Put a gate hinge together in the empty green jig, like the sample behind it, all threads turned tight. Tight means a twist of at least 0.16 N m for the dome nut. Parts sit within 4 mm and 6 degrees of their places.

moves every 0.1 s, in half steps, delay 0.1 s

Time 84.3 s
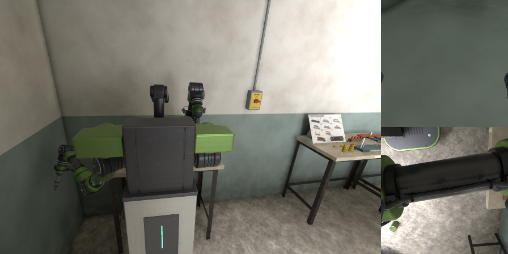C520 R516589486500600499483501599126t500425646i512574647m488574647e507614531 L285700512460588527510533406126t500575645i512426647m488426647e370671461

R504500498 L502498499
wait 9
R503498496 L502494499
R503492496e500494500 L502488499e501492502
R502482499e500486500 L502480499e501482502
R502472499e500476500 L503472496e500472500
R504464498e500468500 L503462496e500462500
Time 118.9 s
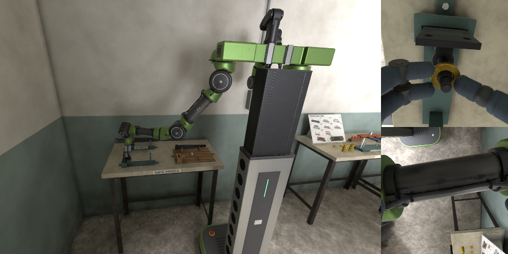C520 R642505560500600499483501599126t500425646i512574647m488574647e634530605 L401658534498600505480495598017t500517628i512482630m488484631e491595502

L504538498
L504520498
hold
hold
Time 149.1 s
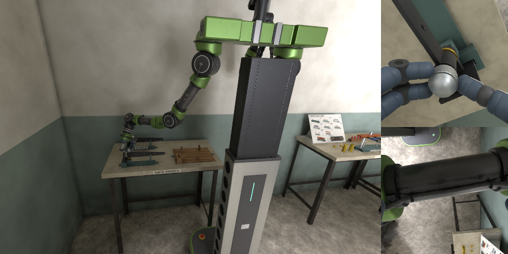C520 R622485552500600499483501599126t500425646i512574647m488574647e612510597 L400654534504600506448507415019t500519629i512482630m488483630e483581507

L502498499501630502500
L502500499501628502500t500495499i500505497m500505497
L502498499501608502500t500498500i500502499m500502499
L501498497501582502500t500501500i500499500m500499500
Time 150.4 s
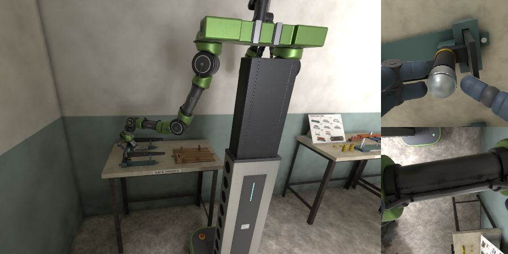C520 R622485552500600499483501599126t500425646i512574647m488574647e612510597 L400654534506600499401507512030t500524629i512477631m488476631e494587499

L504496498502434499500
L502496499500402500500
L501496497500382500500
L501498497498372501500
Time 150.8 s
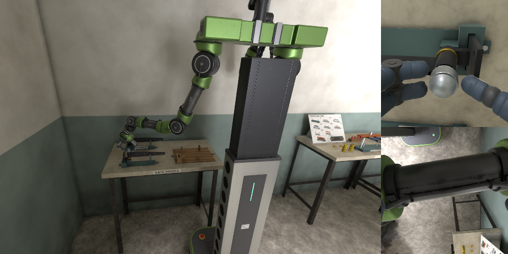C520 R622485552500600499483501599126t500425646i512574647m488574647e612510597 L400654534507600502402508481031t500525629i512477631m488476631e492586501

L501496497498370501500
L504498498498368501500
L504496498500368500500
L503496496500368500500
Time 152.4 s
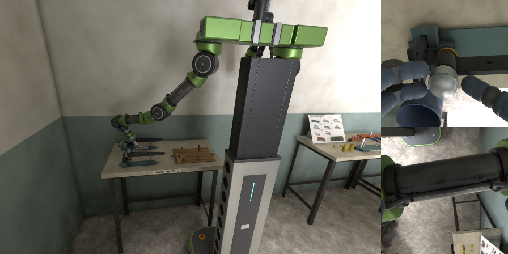C520 R621485552500600499483501599126t500425646i512574647m488574647e613510597 L400654534493600498599507513031t500525629i512477631m488476631e465569506

L502496499503368501500
L504496498502368499500
L504498498502368499500
L504498498500370500500
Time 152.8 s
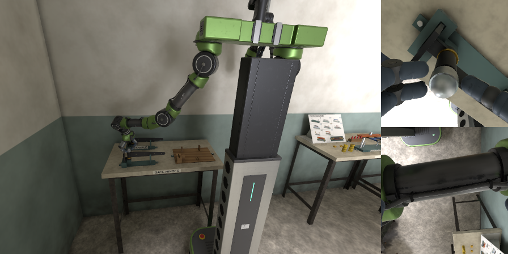C520 R622485552500600499483501599126t500425646i512574647m488574647e613510597 L400654534496600494561508579031t500525629i512477631m488476631e473576501

L502498499500370500500
L502498499500370500500
L502498499501368502500
L502498499501368502500
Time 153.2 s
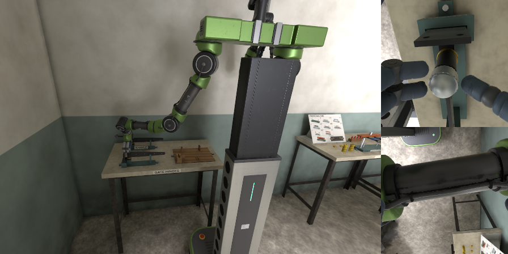C520 R622485552500600499483501599126t500425646i512574647m488574647e613510597 L400654534502600492489508599031t500525629i512477631m488476631e484583498

L502498499501382502500t500495500i500505500m500505500
L502498499501406502500
L502496499501436502500t500495500i500505500m500505500
L503498501501466502500t500495500i500505500m500505500
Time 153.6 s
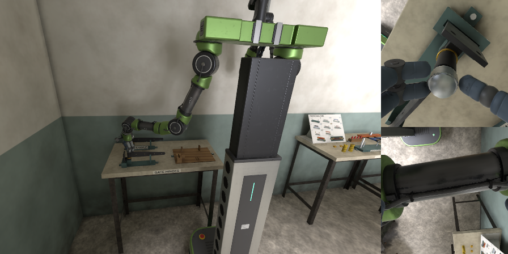C520 R622485552500600499483501599126t500425646i512574647m488574647e612510597 L400653534506600495428508569024t500521629i512480631m488479631e491586497

Lt500501500i500505500m500505500
L502498499t500499499i500501499m500501499
Lt500496498i500503498m500503498
Lt500491496i500505497m500505497
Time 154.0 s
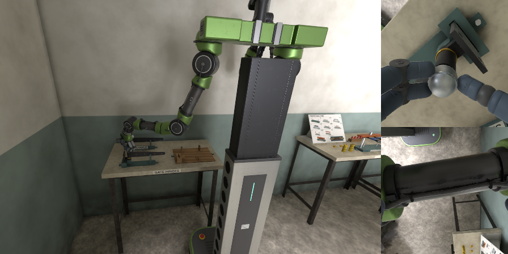C520 R622485552500600499483501599126t500425646i512574647m488574647e612510597 L400653534506600497418507557021t500520630i512483631m488482631e493587497

L502498499500512500500t500491496m500506497
L502498499500536500500i500507497m500507497
L504498498500566500500
L504498498500596500500
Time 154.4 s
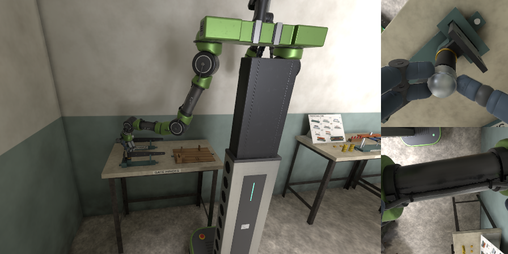C520 R621485552500600499483501599126t500425646i512574647m488574647e612510597 L400654534506600496422507562019t500518629i512482630m488482631e492587497

L504498498500618500500
L504498498500628500500
L504498500502632499500
L504498500502632499500
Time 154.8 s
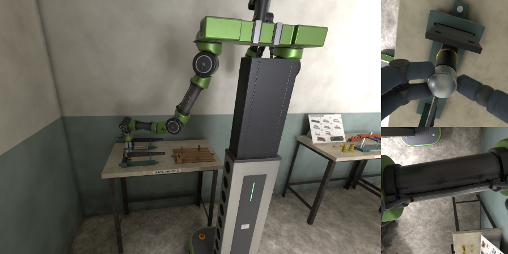C520 R622485552500600499483501599126t500425646i512574647m488574647e612510597 L400654534502600492473508596018t500518629i512483630m488482631e486584497

L504498498502632499500
L504498498502632499500
L504498498502632499500
L504498498502632499500
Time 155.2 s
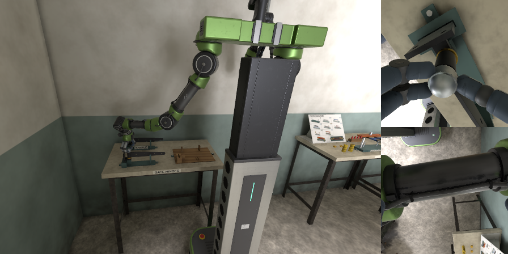C520 R622485552500600499483501599126t500425646i512574647m488574647e613510597 L401654534497600493548508588018t500518629i512483630m488482631e476578500

L503498496500630500500
L503498496500630500500
L503498496500630500500
L503498496499632498500
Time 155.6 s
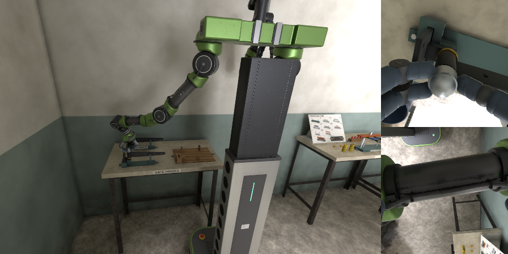C520 R622485552500600499483501599126t500425646i512574647m488574647e613510597 L401654534492600498595508530018t500518629i512483630m488482631e467571505

L503498496499632498500
L501498497499632498500
L501498497500632500500
L501498497500632500500
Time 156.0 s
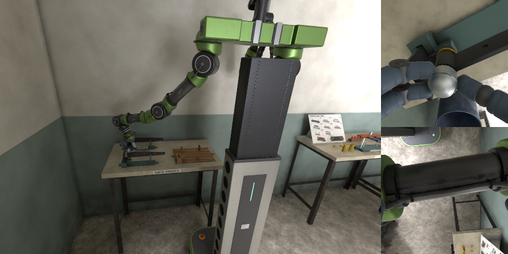C520 R622485552500600499483501599126t500425646i512574647m488574647e613510597 L401654534493600503589507455018t500518629i512483630m488482631e465567510

L501498497500632500500
L501498497500630500500
L499498498498630501500
L499498498498632501500
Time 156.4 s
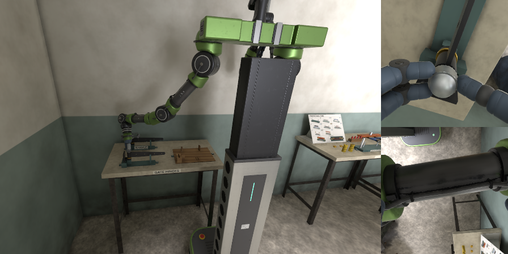C520 R622485552500600499483501599126t500425646i512574647m488574647e612510597 L401654534498600507532508406018t500518629i512483630m488482631e472573511

L500498500498632501500
L500498500500632500500
L500498500501630502500
L502498499501632502500
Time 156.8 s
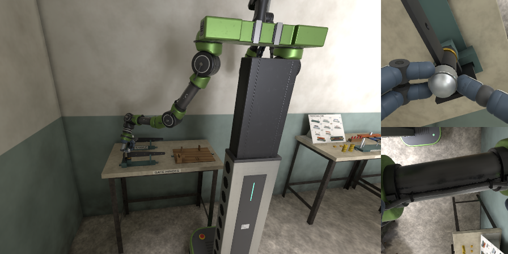C520 R622485552500600499483501599126t500425646i512574647m488574647e612510597 L400654534504600507457508410018t500518629i512483631m488482631e482580508

L502498499501632502500
L502498499501632502500
L500498500499618503500t500496498i500504498m500503498
L500498500499594503500t500500501i500501500m500501500
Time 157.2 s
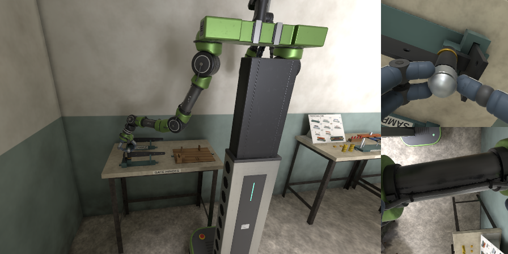C520 R621485552500600499483501599126t500425646i512574647m488574647e612510597 L400654534508600503406508466018t500518629i512483631m488482631e491585502

L500498500499564503500t500502500i500499500m500499500
L502498499501534502500t500503500i500497500m500497500
L501498497t500504500i500496500m500496500
Lt500504500m500496500
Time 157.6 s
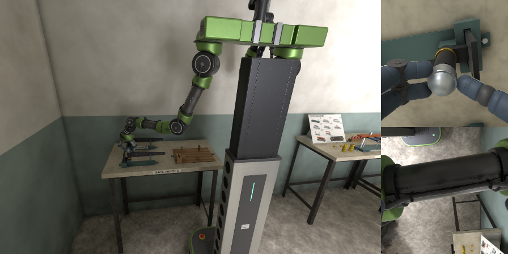C520 R622485552500600499483501599126t500425646i512574647m488574647e612510597 L400654534507600499401507510022t500520629i512480631m488481631e493587500

Lt500502500
Lt500501500i500498500m500498500
Lt500501500
hold
L505498497
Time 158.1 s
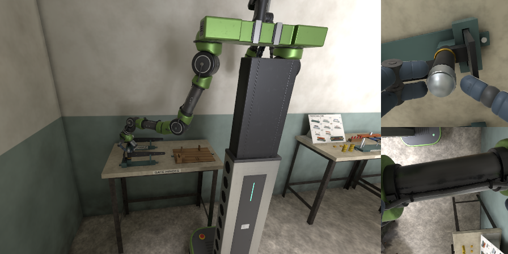C520 R622485552500600499483501599126t500425646i512574647m488574647e612510597 L400654534507600499401507512030t500524629i512477631m488477631e493587499

hold
hold
hold
L501498497500478500500
L503498496500450500500
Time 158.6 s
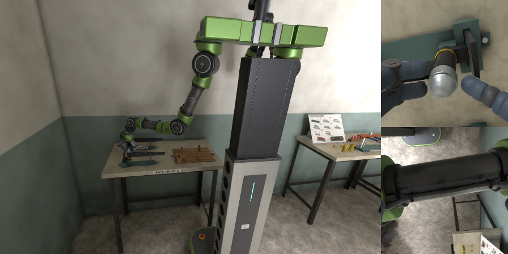C520 R622485552500600499483501599126t500425646i512574647m488574647e612510597 L400654534507600499401507512031t500525629i512476631m488476631e494587499

L504496498500416500500
L504496498500390500500
L502496499500376500500
L501498497500370500500
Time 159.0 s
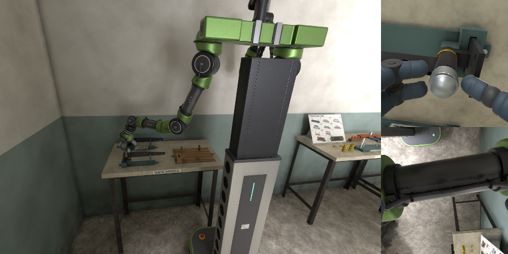C520 R622485552500600499483501599126t500425646i512574647m488574647e612510597 L401654534507600502404508472031t500525629i512476631m488476631e492586501

L501498497498368501500
L501498497498368501500
L501496497498368501500
L503496496500370500500
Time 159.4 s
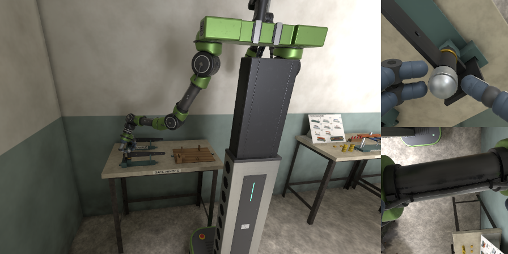C520 R621485552500600499483501599126t500425646i512574647m488574647e612510597 L401654534504600507451507413031t500525629i512476631m488476631e484581507

L504496498500370500500
L504496498499370498500
L504496498499368498500
L504496498499368498500
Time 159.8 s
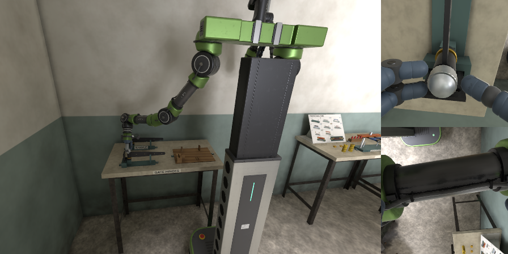C520 R622485552500600499483501599126t500425646i512574647m488574647e613510597 L401654534498600507525508403031t500525629i512476631m488476631e473574511

L504496498500368500500
L504496498500370500500
L504496498500370500500
L504496498500370500500
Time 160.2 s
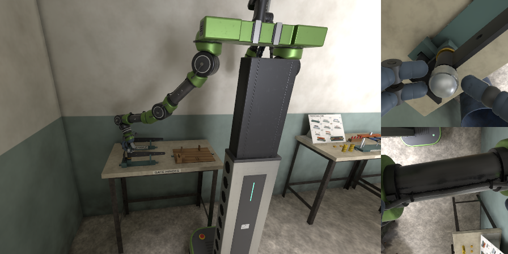C520 R621485552500600499483501599126t500425646i512574647m488574647e613510597 L401654534493600503585507449031t500525629i512476631m488476631e465568510

L504496498502368499500
L504498498502368499500
L504498498502368499500
L502498499502368499500
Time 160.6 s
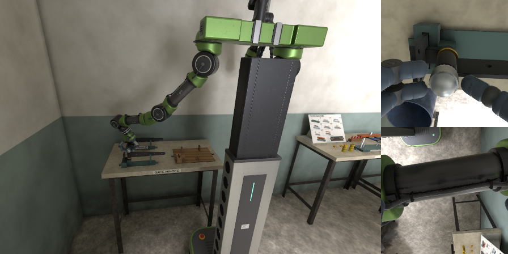C520 R622485552500600499483501599126t500425646i512574647m488574647e613510597 L401654534493600498597508523031t500525629i512476631m488476631e466570505

L504498498500368500500
L504498500500370500500
L504498498500370500500
L502498499501370502500
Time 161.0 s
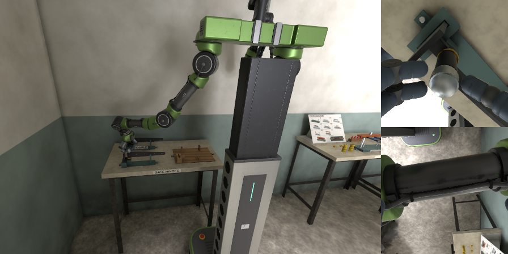C520 R621485552500600499483501599126t500425646i512574647m488574647e613510597 L401654534496600493554508584031t500525629i512476631m488476631e475577500

L502496499501368502500
L502498499501368502500
L502498499501368502500
L502498499501374502500t500496500i500505499m500505499
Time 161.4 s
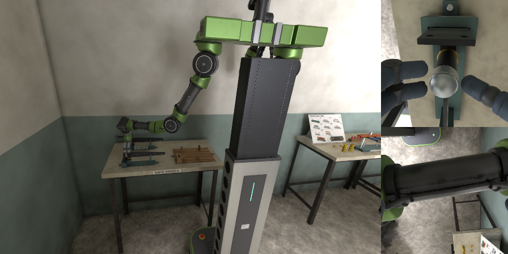C520 R622485552500600499483501599126t500425646i512574647m488574647e613510597 L401654534502600492480508598031t500525629i512476631m488476631e485584497

L502496499501394502500t500495500i500506499
L502496499501420502500t500495500m500505500
L502498499501452502500i500505500m500505500
Lt500501500i500505500m500505500
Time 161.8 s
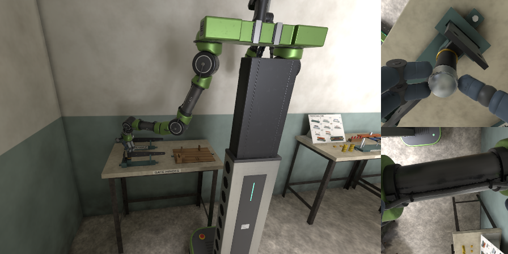C520 R622485552500600499483501599126t500425646i512574647m488574647e612510597 L400654534506600495424508565023t500521630i512481630m488481631e492586497

L502498499t500498499i500501500m500501499
Lt500495497i500502498m500502498
Lt500491495i500504497m500504497
L502498499500500500500t500491495i500505497m500506497
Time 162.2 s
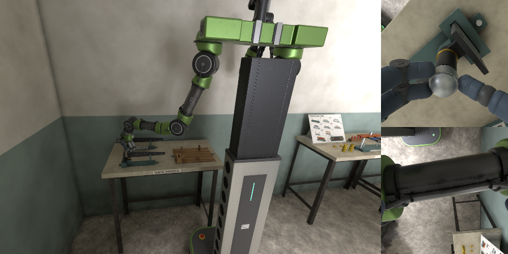C520 R622485552500600499483501599126t500425646i512574647m488574647e612510597 L400654534506600496418507557020t500520629i512483631m488482631e493587497

hold
L502496499500512500500t500493497
L502496499500534500500
L504496498500566500500i500506498
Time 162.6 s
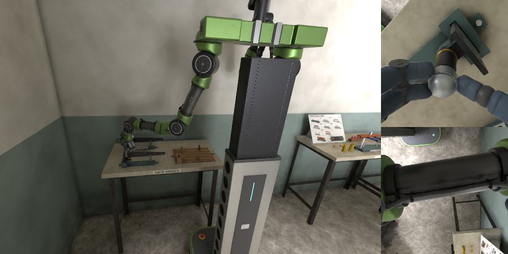C520 R621485552500600499483501599126t500425646i512574647m488574647e612510597 L400654534506600496419507558019t500519628i512483630m488482630e493587497

L504496498500596500500
L504498500501618502500
L504498500503628501500
L504498500503632501500
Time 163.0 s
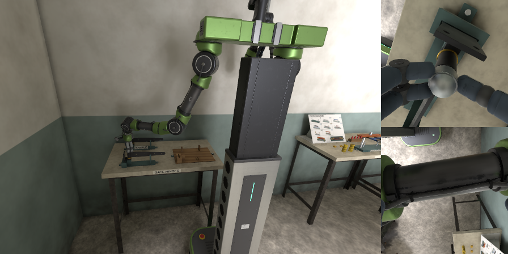C520 R621485552500600499483501599126t500425646i512574647m488574647e612510597 L401654534504600492455508589019t500519628i512483630m488482630e489585497

L504496500502632499500
L504498498502632499500
L504498498502632499500
L504498498502632499500
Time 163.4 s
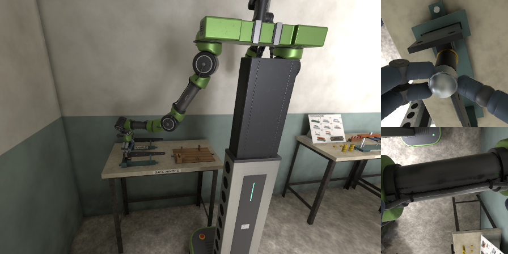C520 R621485552500600499483501599126t500425646i512574647m488574647e613510597 L401654534498600493530508595019t500519628i512483630m488482630e479580499

L504496498500632500500
L504496498499630498500
L503496496499630498500
L503496496501630497500
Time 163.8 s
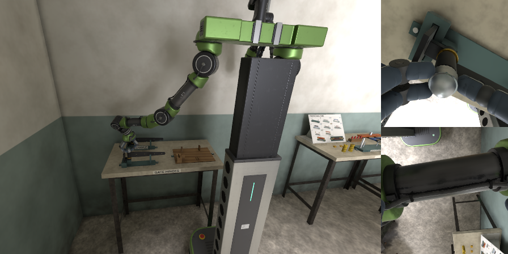C520 R622485552500600499483501599126t500425646i512574647m488574647e613510597 L401654534493600496588508547019t500519629i512483630m488482630e469573503

L503496496502632499500
L503498496500632500500
L503498496500632500500
L503498496500632500500
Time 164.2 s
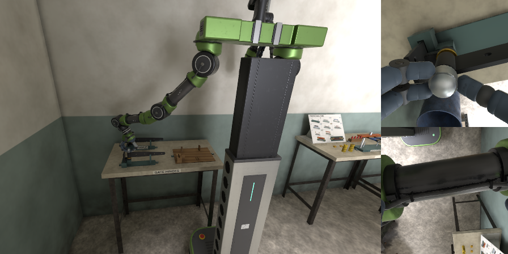C520 R622485552500600499483501599126t500425646i512574647m488574647e613510597 L401654534493600502596508472019t500519629i512483630m488482630e464568509

L503496496499632498500
L501496497498632501500
L501498497498630501500
L501498497498630501500
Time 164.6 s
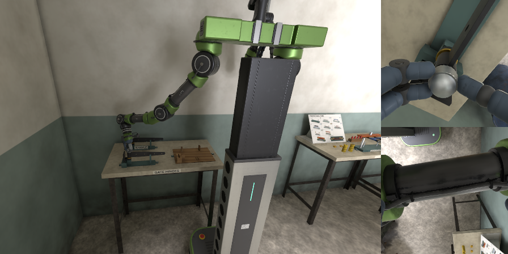C520 R622485552500600499483501599126t500425646i512574647m488574647e613510597 L401654534497600507549508413019t500519629i512483630m488482630e469571511

L501498497500630500500
L501498497498632501500
L502498499500632500500
L502498499498632501500
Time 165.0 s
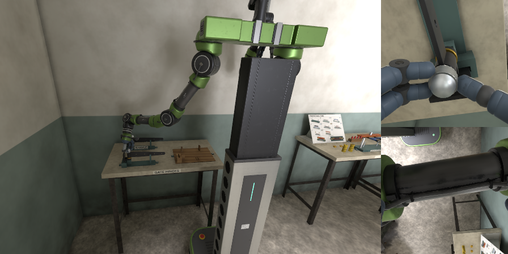C520 R622485552500600499483501599126t500425646i512574647m488574647e612510597 L401654534502600508475508403019t500519629i512483630m488482630e480578509

L502498499500632500500
L502498499501630502500
L502498499501630502500t500493497i500506496
L500496500499618503500t500497499i500503498m500503499
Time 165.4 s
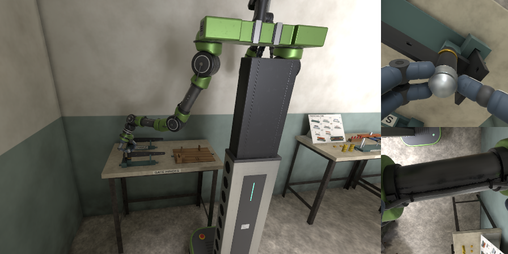C520 R621485552500600499483501599126t500425646i512574647m488574647e612510597 L401654534507600504415508449019t500519629i512483630m488482630e489584503

L499496498499596503500t500501500i500500501m500501500
L499496498501564502500t500502500i500499500m500498500
L502498499501534502500t500503500i500497500m500497500
Lt500504500i500497500m500496500
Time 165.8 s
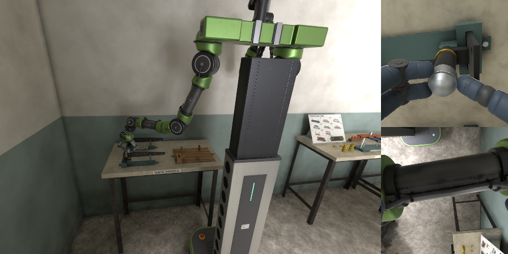C520 R622485552500600499483501599126t500425646i512574647m488574647e612510597 L400654534507600499400507506021t500520629i512481631m488482631e493587500

Lt500503500i500497500
Lt500501500
Li500498500m500498500
L503498496500488500500t500501500
